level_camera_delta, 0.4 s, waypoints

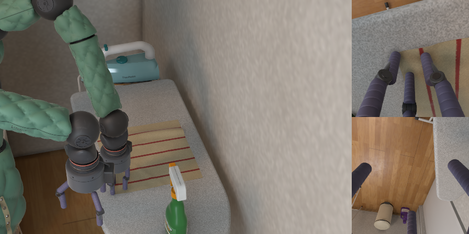R -171 1049 886, 0 100 0, 48 0 88, 102. L -133 1259 1145, 0 100 0, -51 0 86, 32. Camera 2155, 2 65 76, 100 -3 0

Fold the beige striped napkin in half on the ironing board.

R499500500500500500500 L500503500500500500496
